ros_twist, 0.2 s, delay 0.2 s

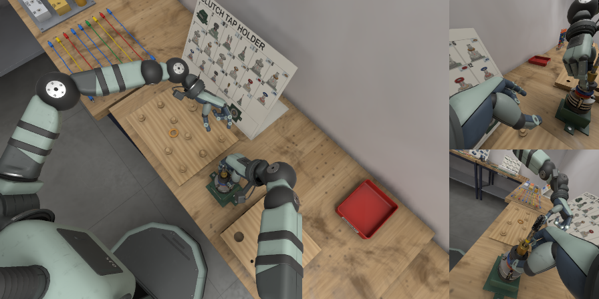R 473 -107 138, -42 19 -89, 41 91 1, 17, tips 13 20 104, 14 60 105, 5 38 53, -8 35 48. L 584 8 136, -48 -51 -71, -73 68 0, 32, tips 13 -9 105, 13 -70 105, 5 -37 62, -9 -34 56. Base. Camera 325 -253 847, 28 26 -93, 63 -77 -3

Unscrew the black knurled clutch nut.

right_twist: {linear: {x: -0.002, y: 0.005, z: -0.001}, angular: {x: 0.01, y: -0.02, z: 0.23}}
right_gripper: {position: 0.002}
right_thumb: {thumb_x: 0.000, thumb_y: 0.000, thumb_z: 0.000}
right_index: {index_x: 0.000, index_y: 0.000, index_z: 0.000}
right_middle: {middle_x: 0.000, middle_y: 0.000, middle_z: 0.000}
right_ring: {ring_x: 0.000, ring_y: 0.000, ring_z: 0.000}
left_twist: {linear: {x: 0.000, y: 0.002, z: 0.000}, angular: {x: 0.00, y: 0.00, z: 0.00}}
left_gripper: {position: 0.032}
left_thumb: {thumb_x: 0.000, thumb_y: 0.000, thumb_z: 0.000}
left_index: {index_x: 0.000, index_y: 0.000, index_z: 0.000}
left_middle: {middle_x: 0.000, middle_y: 0.000, middle_z: 0.000}
left_ring: {ring_x: 0.000, ring_y: 0.000, ring_z: 0.000}
cmd_vel: {linear: {x: 0.000, y: 0.000}, angular: {z: 0.00}}
